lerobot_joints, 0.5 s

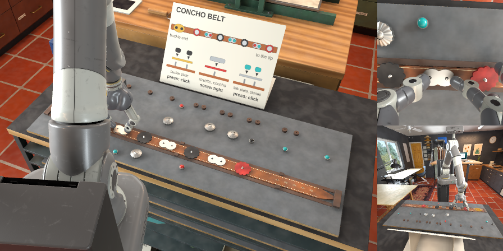R joints -1 34 7 122 -16 29 -64, 504 57 45, 0 0 -100, 31 95 0, 32, tips 0 -29 176, 30 95 176, 0 27 179, -30 96 176. Torso joints 829. Base. Camera -344 -231 958, 69 5 -73, 7 -100 1
{"j1.pos": -1.1, "j2.pos": 34.3, "j3.pos": 6.9, "j4.pos": 121.5, "j5.pos": -16.4, "j6.pos": 28.6, "j7.pos": -64.1, "grip.pos": 21, "thumb_x.pos": 0.0, "thumb_y.pos": -28.8, "thumb_z.pos": 176.2, "index_x.pos": 30.3, "index_y.pos": 95.0, "index_z.pos": 175.9, "middle_x.pos": 0.0, "middle_y.pos": 26.9, "middle_z.pos": 178.8, "ring_x.pos": -30.3, "ring_y.pos": 96.3, "ring_z.pos": 176.0, "t1.pos": 829.2, "forward.pos": 0.0, "left.pos": 0.0, "turn_left.pos": 0.0}

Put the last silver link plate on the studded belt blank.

{"j1.pos": -1.2, "j2.pos": 34.6, "j3.pos": 6.8, "j4.pos": 121.5, "j5.pos": -16.4, "j6.pos": 28.3, "j7.pos": -63.9, "grip.pos": 12, "thumb_x.pos": 0.0, "thumb_y.pos": -28.9, "thumb_z.pos": 175.2, "index_x.pos": 30.3, "index_y.pos": 115.0, "index_z.pos": 164.9, "middle_x.pos": 0.0, "middle_y.pos": 25.8, "middle_z.pos": 177.7, "ring_x.pos": -30.3, "ring_y.pos": 115.2, "ring_z.pos": 164.0, "t1.pos": 829.1, "forward.pos": 0.0, "left.pos": 0.0, "turn_left.pos": 0.0}
